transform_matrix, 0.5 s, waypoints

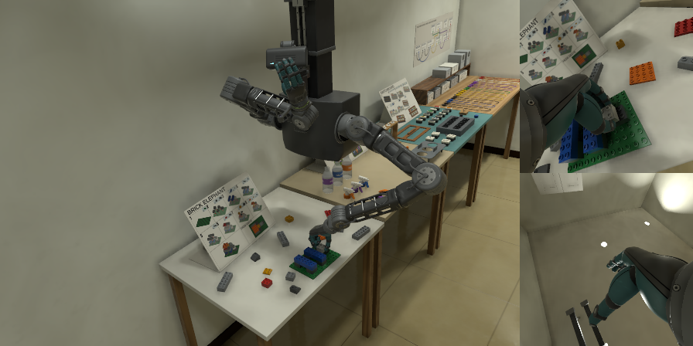R 396 159 1603, 11 -41 91, 63 73 25, 96, tips 15 -12 123, 21 106 124, 4 106 125, -13 107 122. L 244 175 806, -1 0 -100, -5 100 0, 26, tips 15 -24 124, 24 -65 126, 6 -66 125, -10 -43 55. Base. Camera 1350 999 1862, -62 -64 -44, -68 73 -11
right matrix: 0.765 0.634 0.111 0.396 -0.546 0.731 -0.409 0.159 -0.341 0.253 0.906 1.603; gripper: 0.096; thumb: 0.015 -0.012 0.123; index: 0.021 0.106 0.124; middle: 0.004 0.106 0.125; ring: -0.013 0.107 0.122
left matrix: -0.999 -0.047 -0.009 0.244 -0.047 0.999 -0.004 0.175 0.009 -0.004 -1.000 0.806; gripper: 0.026; thumb: 0.015 -0.024 0.124; index: 0.024 -0.065 0.126; middle: 0.006 -0.066 0.125; ring: -0.010 -0.043 0.055
base: 0.000 0.000 0.000

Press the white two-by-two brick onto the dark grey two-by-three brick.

right matrix: 0.765 0.634 0.111 0.396 -0.546 0.731 -0.409 0.159 -0.341 0.252 0.906 1.603
left matrix: -0.999 -0.047 -0.008 0.241 -0.047 0.999 -0.003 0.175 0.008 -0.003 -1.000 0.804; gripper: 0.012; thumb: 0.016 -0.044 0.119; index: 0.022 -0.053 0.123; middle: 0.006 -0.058 0.122
